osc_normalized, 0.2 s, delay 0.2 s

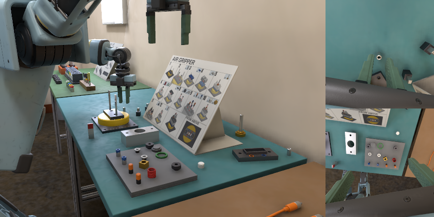R 344 -360 349, 0 0 -100, 0 -100 0, 110. L 564 123 54, 0 0 -100, 49 -87 0, 24. Base. Camera -224 -891 381, 69 67 -28, 69 -72 -1

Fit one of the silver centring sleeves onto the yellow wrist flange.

[0.000, 0.000, 0.000, 0.000, 0.000, 0.000, -1.00, -0.009, -0.008, -0.047, 0.000, 0.000, 0.000, 0.57, 0.000, 0.000, 0.000]
